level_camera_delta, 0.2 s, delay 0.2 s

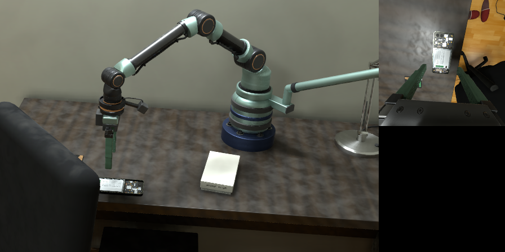R -144 888 1491, 0 100 0, -1 0 -100, 80. Camera 990, 4 46 89, 100 -8 0

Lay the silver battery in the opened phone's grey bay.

R500496500500500500500
